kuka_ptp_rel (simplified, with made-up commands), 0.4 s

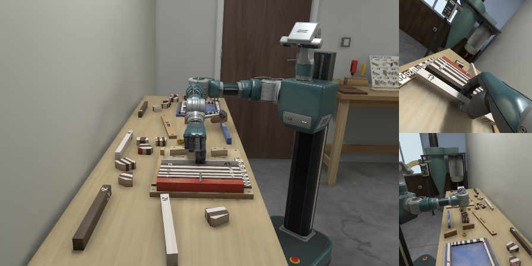R joints 92 44 -94 90 90 -28 3, 664 -35 872, 25 28 -93, 66 65 38, 14, tips 15 30 125, 24 60 126, 6 60 126, -10 43 56, -22 42 51. Torso joints 521. Base. Camera 1421 684 1316, -69 -66 -32, -70 71 3

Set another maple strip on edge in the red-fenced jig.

PTP_REL {A1 -1.59, A2 1.11, A3 0.85, A4 1.04, A5 -1.43, A6 4.24, A7 0.12}
GRIP(23.7)
SET_thumb({thumb_x 0.2, thumb_y -6.8, thumb_z 0.3})
SET_index({index_x 0.0, index_y 7.9, index_z 0.2})
SET_middle({middle_x 0.1, middle_y 8.0, middle_z 0.4})
SET_ring({ring_x 0.0, ring_y -0.6, ring_z 2.2})
